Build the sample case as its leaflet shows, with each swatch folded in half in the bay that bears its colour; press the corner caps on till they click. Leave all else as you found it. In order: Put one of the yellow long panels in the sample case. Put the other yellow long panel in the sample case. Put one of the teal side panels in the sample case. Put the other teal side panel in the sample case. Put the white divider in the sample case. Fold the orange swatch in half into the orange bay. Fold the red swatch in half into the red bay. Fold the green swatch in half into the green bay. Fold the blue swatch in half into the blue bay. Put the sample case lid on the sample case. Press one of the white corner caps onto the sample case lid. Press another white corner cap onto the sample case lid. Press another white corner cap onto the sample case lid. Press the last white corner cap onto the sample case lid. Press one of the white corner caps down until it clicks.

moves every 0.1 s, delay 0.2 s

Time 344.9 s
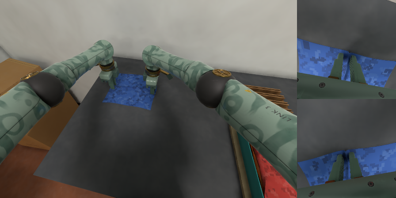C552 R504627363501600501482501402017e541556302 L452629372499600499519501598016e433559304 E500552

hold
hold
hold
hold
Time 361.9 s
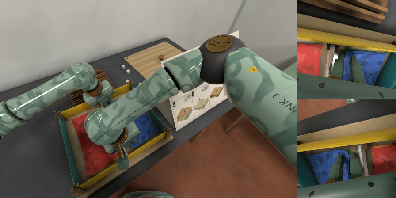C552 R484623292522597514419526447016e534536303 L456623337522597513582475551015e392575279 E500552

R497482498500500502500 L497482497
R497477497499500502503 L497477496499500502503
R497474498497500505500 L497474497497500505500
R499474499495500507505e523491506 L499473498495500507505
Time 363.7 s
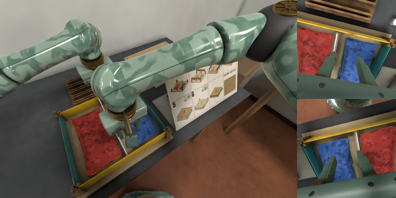C552 R484597291500600500416500446047e553525306 L456597336500600499585501553046e398553294 E500552

B505493521
B508489532
B511486542
B514484551
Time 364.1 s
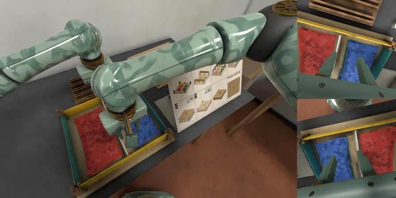C552 R484597291500600500416500446047e554525305 L456597336500600499585501553046e399553295 E500552

B516481559
B518479566
B520477572
B522475577
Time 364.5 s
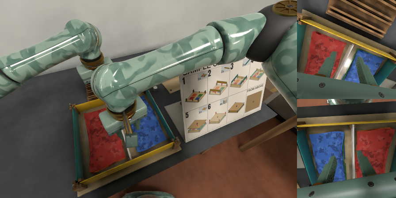C552 R484597291500600500416500446047e555525304 L456597336500600499585501553046e399553296 E500552

B522475580
B522475581
B522475580
B522475577
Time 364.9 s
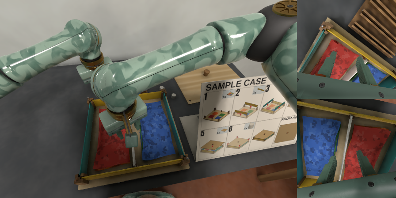C552 R484597291500600500416500446047e555525303 L456597336500600499585501553046e399553296 E500552

B521476574
B519478569
B517480562
B515482555
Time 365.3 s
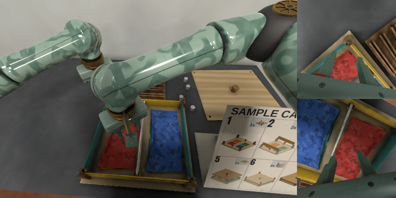C552 R484597291500600500416500446047e554525303 L456597336500600499585501553046e399553296 E500552

B512485546
B510488536
B507492526
B504495516
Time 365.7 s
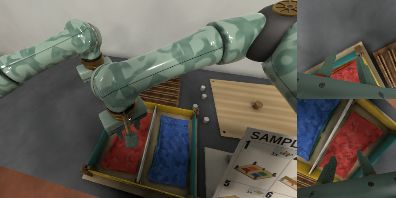C552 R484597291500600500416500446047e554525305 L456597336500600499585501553046e398553295 E500552

hold
hold
hold
hold
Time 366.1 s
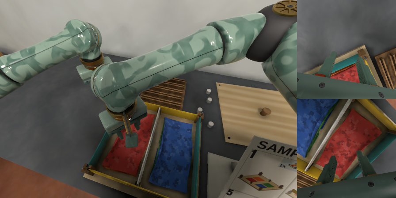C552 R484597291500600500416500446047e553525306 L456597336500600499585501553046e398553294 E500552

hold
Re497490498
R500499499e493477495
Re492471493
R499499499e491472492
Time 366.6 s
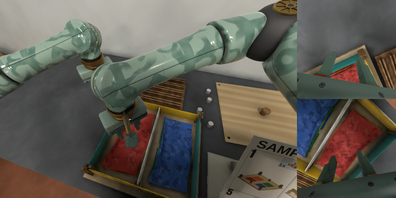C552 R484597291500600500416500446047e553524306 L456597336500600499585501553046e398553294 E500552

Re493481494
hold
hold
hold
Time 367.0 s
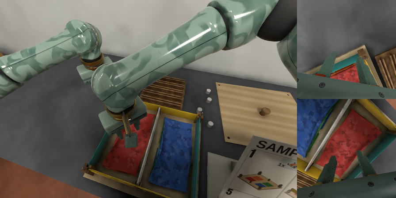C552 R484597292500600501416500446047e550513303 L456597336500600499585501553046e398553294 E500552

hold
R508499505 L500499498500498500500
R518499512 L501499496500495500500
R528498519 L502498494500491500500
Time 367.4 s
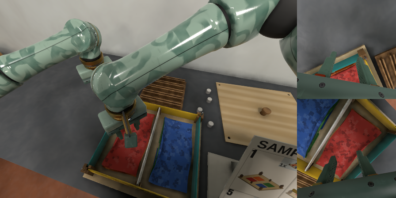C552 R484596291500600500416500446047e550512303 L456597336500600500585501553046e398553294 E500552

R535497524 L503498493500489500500
R540497527 L502498493500488500500
R542497528 L502497492500488500500
R543497529 L503497491500488500500
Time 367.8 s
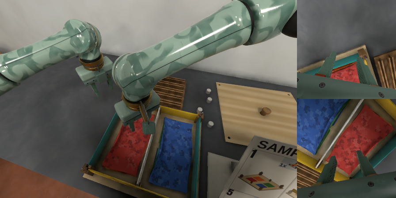C552 R495596299500600500416500446047e562513303 L456597334500600500578501562046e397551294 E500552

R543497529500500499503 L503497491500487500500
R543497529 L502497492500487500500
R542497529 L502498492500487500500
R542497529 L502498492500488500500
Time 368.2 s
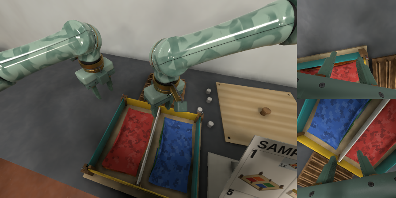C552 R513594311500600500416500446050e580515301 L458596331500600500565500576046e396549294 E500552

R543497529 L502497492500487500500
R545497525 L502497492500487500500
R547498519500499500503 L502497492500488500500
R549499512 L503497492500488500500
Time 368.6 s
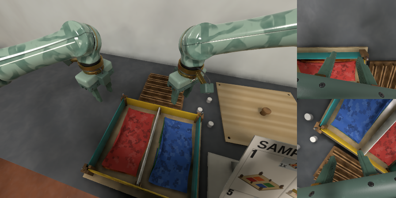C552 R531593324500600500416500445050e595517296 L458595328499600500549500587046e395547293 E500552

R551500505500500499500 L503498492499488500500
R552501501 L502498492499489500500
R552501498 L501498492500489500500
R551501497 L502497493500488500500
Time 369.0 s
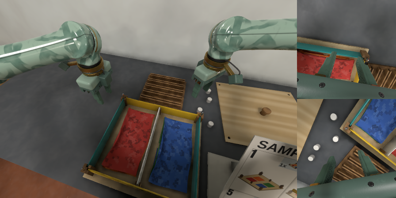C552 R552593330499600500417499445053e608521288 L459594324499600500533501595046e394544293 E500552

R551501498500500499504 L502497493500489500500
R552501498 L502498493500489500500
R552501498 L502498493500489500500
R551501498 L502498492500489500500
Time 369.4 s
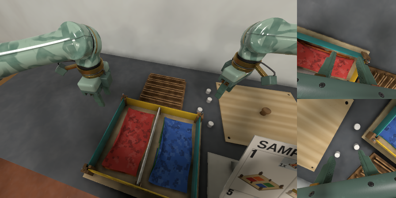C552 R574593329499600500417499445057e621524276 L460593321499600499516501599046e394542293 E500552

R551501498 L502498492500489500500
R551501497e512504478 L502498493500489500500
R552501497500500500504 L502497493500488500500
R551500498 L502497493500488500500e500498500
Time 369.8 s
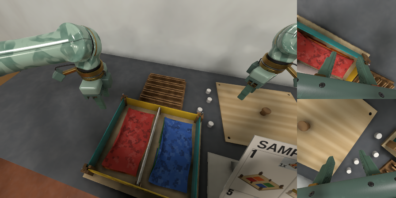C552 R596594329500600500417500445057e628528265 L461592318499600500499500600046e393540293 E500552

R551501498 L502498493500489500500
R551503498 L502498493500489500500
R548507498 L502498492500488500500
R533518498 L502498492500489500500
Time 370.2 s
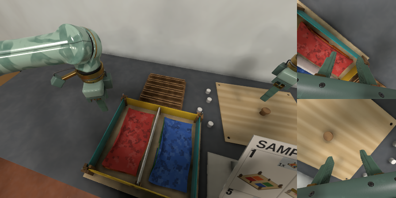C552 R618595328499600500417499445061e632531257 L462592316499600500482500598046e393539293 E500552

R517528499 L501498493500490499500
R506528500 L501498496500492499500
R501522500 L501499497500495500500
R499511500
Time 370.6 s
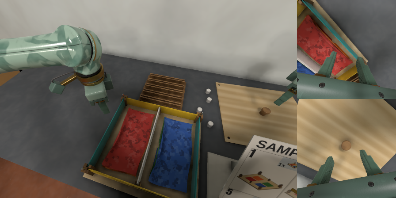C552 R633602328499600500417499445061e633534256 L462591313499600500466500594046e393536293 E500552

R499503499 L500499498
hold
hold
R500504500
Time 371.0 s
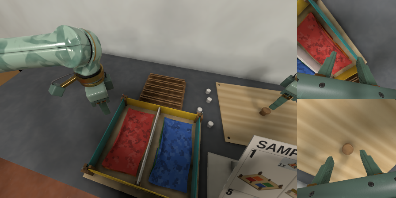C552 R633608328499600500417500445061e632536257 L463591312499600500462500592046e393536293 E500552

R499509501500500499496
R498514501500501499500e498501504
R497518500500501500497e498502504
R498520500e497504506
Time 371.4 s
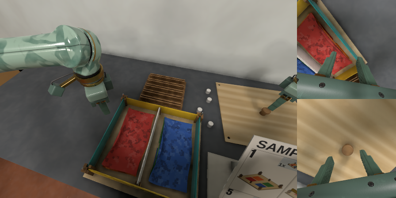C552 R633610328500600500417500445056e632536258 L463591312499600500462500592046e393536293 E500552

R499521500
R499520500
R500518499501500499497
R500513500
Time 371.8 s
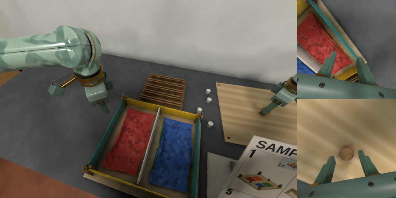C552 R632619328500600500416500445053e631538261 L463591312499600500462500592046e393536293 E500552

R500509499
hold
hold
R500499500
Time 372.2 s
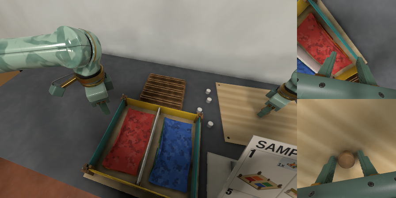C552 R632626328501600500416501445050e630540262 L463591312499600500462500592046e393536293 E500552

hold
R500500500500500500460
R500500500500500500460
R500499499500500500460
R500499499500500500490
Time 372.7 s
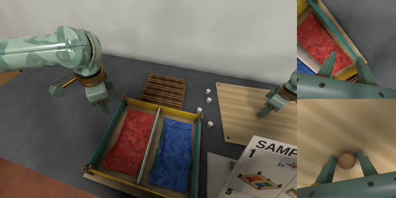C552 R632626328501600500416501445049e630541262 L463591312499600500462500592046e393536293 E500552

R500499500500500500490
R500499500500500500490
hold
L500500500
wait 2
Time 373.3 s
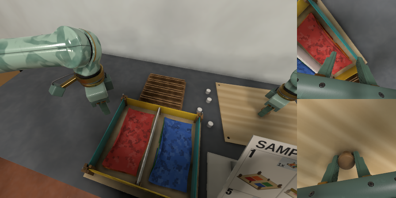C552 R632626328501600500416501445033e630541262 L463591312499600500462500592046e393536293 E500552

hold
R500495500
R500490500
R499483500
R499478499
R499474499
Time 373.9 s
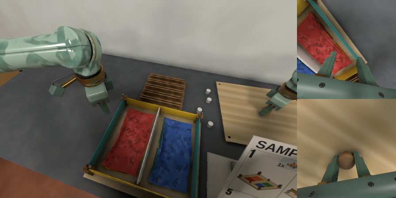C552 R632624328501600500416501445033e630540262 L463591312499600500462500592046e393536293 E500552

R499475500
R498475500
R497475500
R495476500
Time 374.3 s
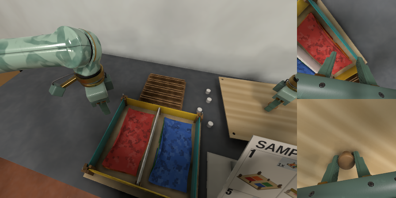C552 R632614328501600500416501445033e631537259 L463591312499600500462500592046e393536293 E500552

R494477500
R493479501
R494481500
R496485500
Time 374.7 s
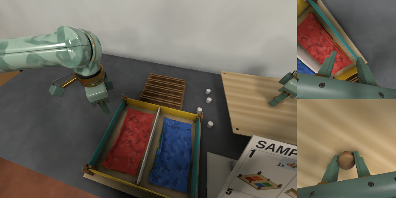C552 R630605328501600500416501445033e632535257 L463591312499600500462500592046e393536293 E500552

R497489500
R498493500
hold
hold
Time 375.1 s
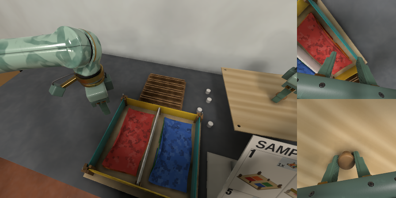C552 R628599329501600500416501445033e632534257 L463591312499600500462500592046e393536293 E500552

hold
R493499501e499496503
R485498503e498495504
R476497505500501500500e497497507
R470498506e495496511
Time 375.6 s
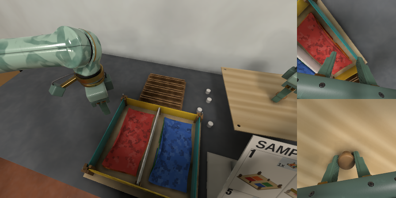C552 R627599329501600500416501446033e632533257 L463591312499600500462500592046e393536293 E500552

R466498507
R464498507
R463498507500500501500
R464498507
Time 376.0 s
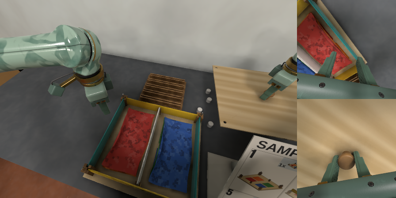C552 R615599331501600500415501447033e630531261 L463591312499600500462500592046e393536293 E500552

R464498507
R464498507501500500500
R464498507
R464498507500501500500e485492520
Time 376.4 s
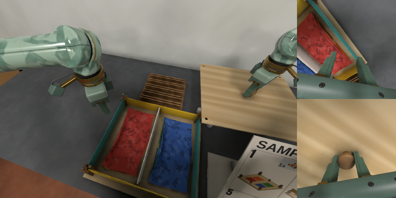C552 R600599335500600500415500447033e626530268 L463591312499600500462500592046e393536293 E500552

R464498507
R464497508
R464498507
R464498507
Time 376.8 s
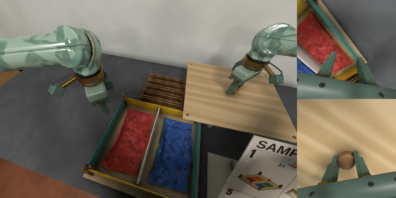C552 R585599338501600500414501449033e620527277 L463591312499600500462500592046e393536293 E500552

R464498507500501501500
R463498506
R464498505
R464498505501500500500
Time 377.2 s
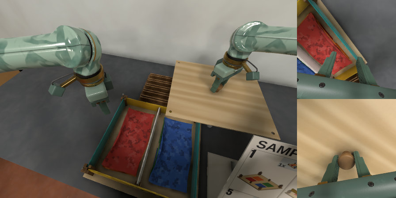C552 R569599341500600500414500449033e612526286 L463591312499600500462500592046e393536293 E500552

R463498505
R463498504
R464497504500501500500
R464497503
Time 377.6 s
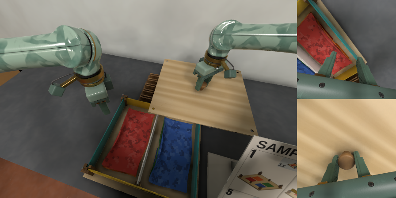C552 R554599344500600500413501450033e602526293 L463591312499600500462500592046e393536293 E500552

R463498503e471495513
R463498503500500501500
R464497503500501500500
R464498502
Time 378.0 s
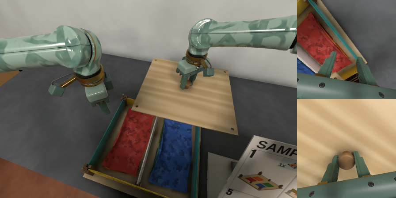C552 R538599346501600500413500451033e590525300 L463591312499600500462500592046e393536293 E500552

R464498498
R466498493501500501500
R471498487
R477499483
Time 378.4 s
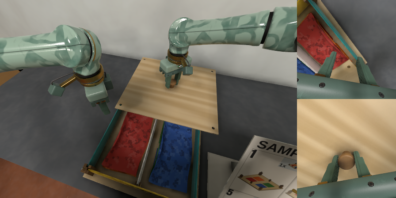C552 R522599346501600500412501452033e578524304 L463591312499600500462500592046e393536293 E500552

R484499484
R489498488
R495498493
hold
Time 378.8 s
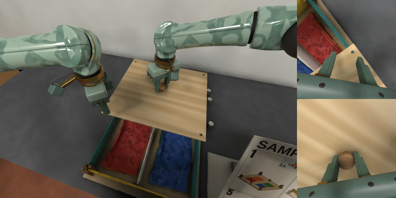C552 R512599341500600501412500452033e572523305 L463591312499600500462500592046e393536293 E500552

hold
hold
B499500500
B492502500
